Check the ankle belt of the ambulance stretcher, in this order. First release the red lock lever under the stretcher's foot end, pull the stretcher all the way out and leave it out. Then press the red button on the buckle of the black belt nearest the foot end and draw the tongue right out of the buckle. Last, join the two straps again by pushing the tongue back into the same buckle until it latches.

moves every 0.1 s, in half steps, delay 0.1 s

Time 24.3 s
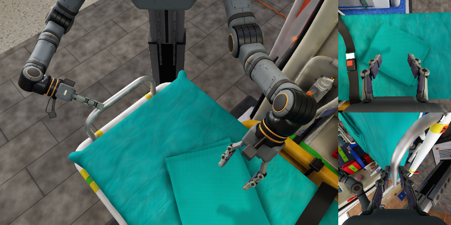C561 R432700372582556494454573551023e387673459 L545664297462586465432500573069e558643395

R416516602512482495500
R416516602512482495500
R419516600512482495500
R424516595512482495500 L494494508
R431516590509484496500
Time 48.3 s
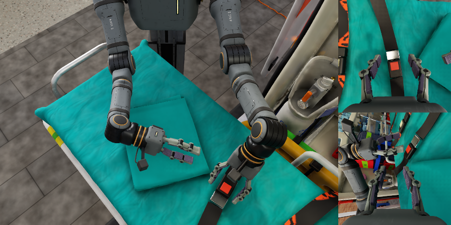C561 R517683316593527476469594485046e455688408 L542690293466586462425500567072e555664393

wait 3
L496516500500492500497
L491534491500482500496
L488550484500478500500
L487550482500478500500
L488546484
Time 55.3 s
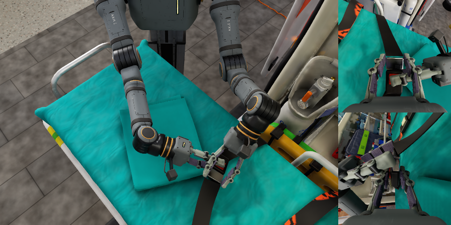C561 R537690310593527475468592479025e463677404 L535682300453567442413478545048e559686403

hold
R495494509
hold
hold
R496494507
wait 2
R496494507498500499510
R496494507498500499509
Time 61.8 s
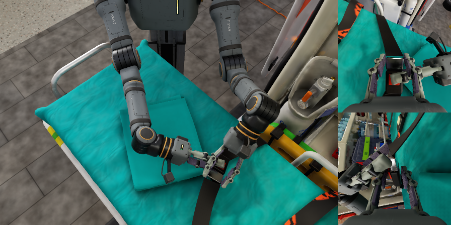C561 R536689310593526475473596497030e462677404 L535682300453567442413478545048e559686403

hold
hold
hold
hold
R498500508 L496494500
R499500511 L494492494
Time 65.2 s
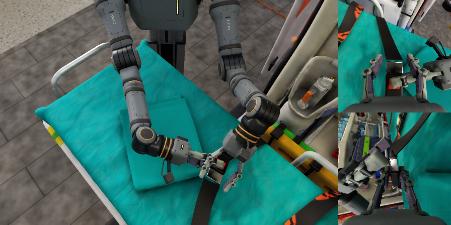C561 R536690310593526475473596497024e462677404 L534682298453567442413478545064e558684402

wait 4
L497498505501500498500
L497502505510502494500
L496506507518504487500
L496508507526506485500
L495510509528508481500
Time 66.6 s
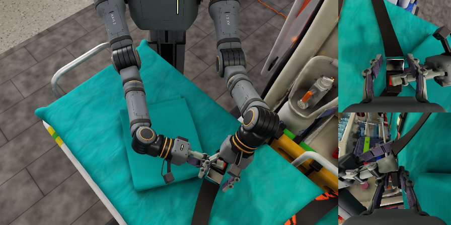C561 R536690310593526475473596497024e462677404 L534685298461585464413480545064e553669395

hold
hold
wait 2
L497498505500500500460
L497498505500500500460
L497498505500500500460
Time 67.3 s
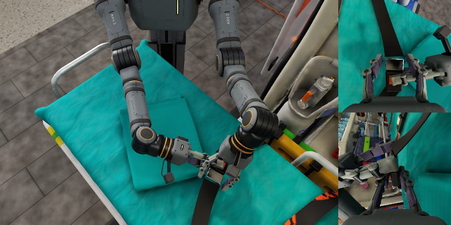C561 R536690310593526475473596497024e462677404 L534685299462585465413480545060e552669394

L498496504500500500460
L498496504500500500490
L498496504500500500490
L498498504500500500490
hold
hold
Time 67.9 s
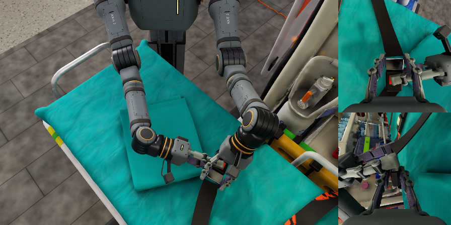C561 R536690310593526475473596497024e462677404 L534685299462586465413480545048e553668394

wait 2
L499494506495498502500
L501490507492498502500
L501486507488498505500
L501484507490498506500
hold
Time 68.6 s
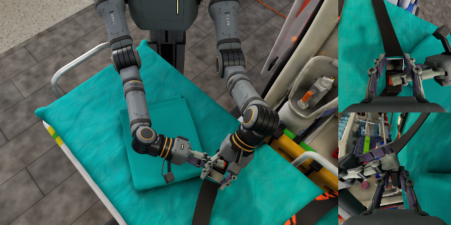C561 R536689310594525476473596496024e462676404 L534684299460583460413480545048e554672396

hold
hold
hold
L496498503500500500500
L495502502503500499500
R497504510504500500500 L494502499
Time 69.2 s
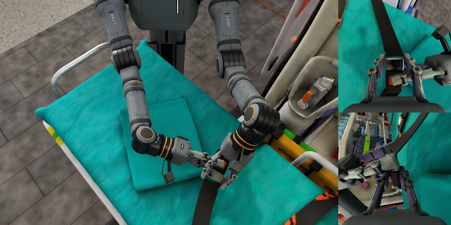C561 R536689310594525475473596496024e462676404 L534685299460582460413480545048e554672396

R500502513503498499500 L493498496498500499500
R501502514503496499500 L491492491
R503500515503494499500 L489490487495500502500
L487488482495500502500
R504502518 L485486481
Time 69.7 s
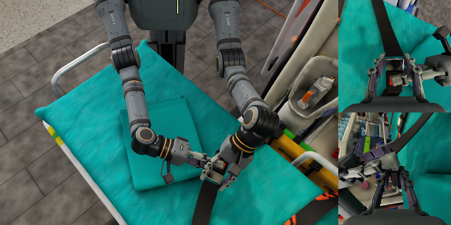C561 R536689309594525475473596496024e462675403 L534685298460583461413480545048e553670395

L485488485
hold
hold
L497498505
hold
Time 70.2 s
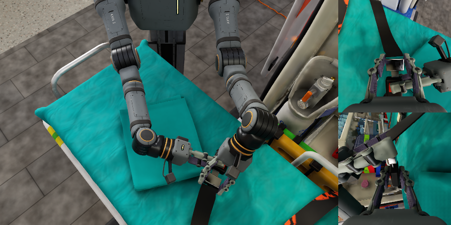C561 R537690311594526478473596497024e462675403 L532684295460582459413480546048e552668394

L496496503
R496496507500502500500 L494496494
R495494509498504499500 L491496486503500499500
L488494480
R495494509498504499500 L487492482503500499500
R496496507 L489492487
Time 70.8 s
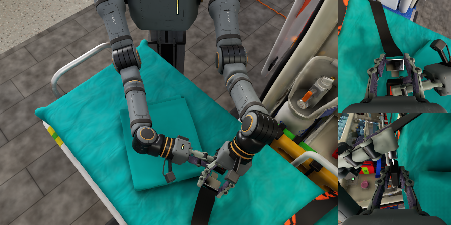C561 R537690311594525476473596497024e463678405 L531683292460583461413479546048e551660392

L492492494
hold
hold
L496498507
hold
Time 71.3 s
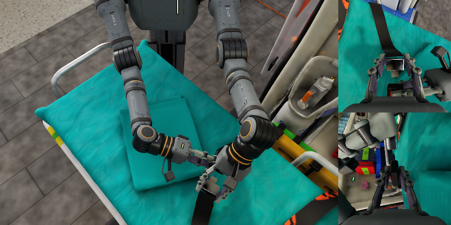C561 R537690311594525475473596497024e463679405 L530683289460583461413479546048e551655392

hold
L498496508
hold
L499496511
hold
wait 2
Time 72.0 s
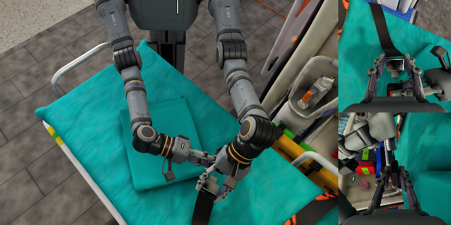C561 R537690311594525475473596497024e463679405 L530683290460583461413479546048e551656392

hold
L503500520500502500500
L509504534500504500500
L514508542
L514508542500504500500
L512508536
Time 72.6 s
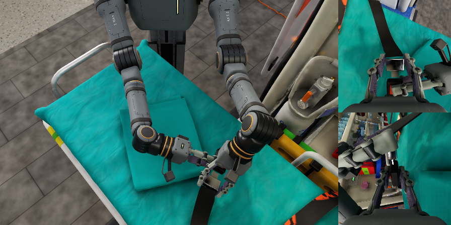C561 R537690311594525475473596497024e463679405 L532684295459583461414480547048e552666394

L510506533
L504504522
hold
hold
hold
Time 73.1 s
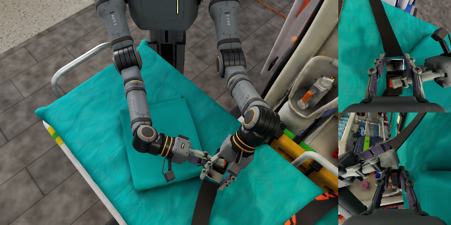C561 R537690311594525475473596497024e463679405 L534685299459583462414480548048e554671395

hold
hold
hold
L498496504
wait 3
L501500510
L502502517
R494496503 L505502521501500498500
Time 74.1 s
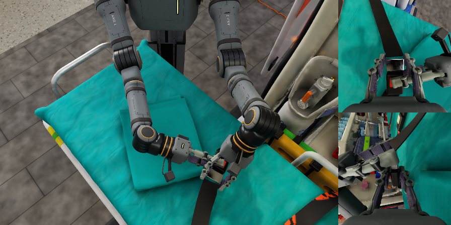C561 R537690311594525475473596497024e463679405 L534685299459583462414480548048e554672396

R493494501498502499500 L504502518503500499500
R491492495498504499500 L503502515
R489492492 L504504514505500498500
R487492491498508499500 L503504515
L504502514
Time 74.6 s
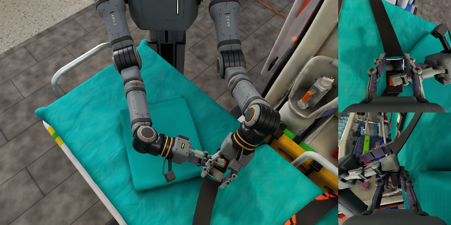C561 R537690311594525476473596497024e463678404 L535686300459583462415480548048e554674396

R491494500497504501500 L500498509503500499500
R495494504500502500500 L498494504500500500500
R496496507500500500500 L495492497
R498496508503498499500 L493492492497498501500
L493490492
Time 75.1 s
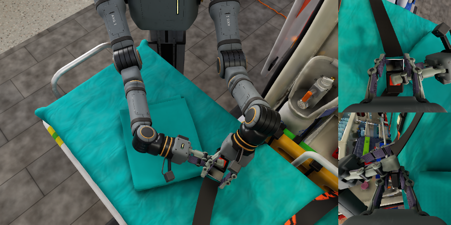C561 R536690310593525475473596497023e463678405 L534686300459583463415479548048e554672396

hold
hold
hold
R501500514500498500500 L497496505
R501502514500498500513 L501498512498500499500
R500502513 L500500513
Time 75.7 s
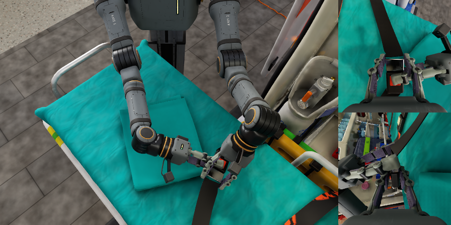C561 R536689310593525475473596497023e463678405 L534686300459583462414480547048e554673396

hold
hold
hold
hold
hold
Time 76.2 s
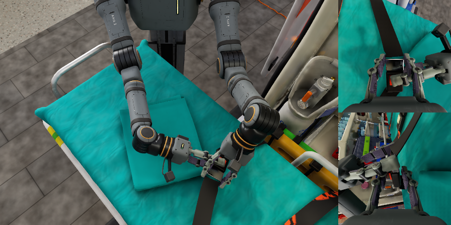C561 R536690311594525476473596497037e463678405 L535686301460583462414480547048e554674396

R498496508
hold
R499496511
R496496512
R481492515
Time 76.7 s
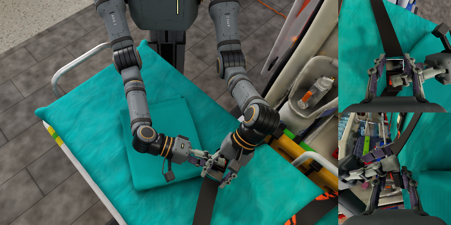C561 R537690311594525476473596497037e463679405 L535686301460583462414480547048e554674396

R458488518500500500503
R437478521
R421472521500500500514
R411460513
R404452505500500500527
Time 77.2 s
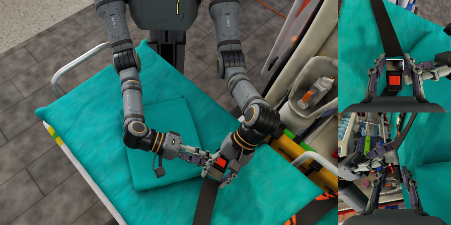C561 R526687314593526475473596497037e459687408 L535686301460583462414480547048e554674396

R402442497 L500496504
R404442494498500499521
R418446492
R435458495
R462474498
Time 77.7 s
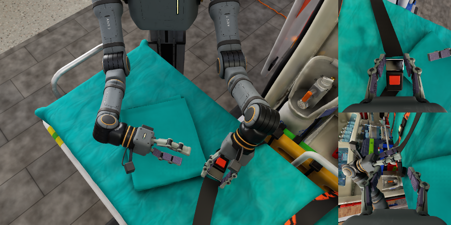C561 R507676313593525475473596497070e448686405 L535686301460583462414480547048e554674396

hold
hold
hold
hold
hold
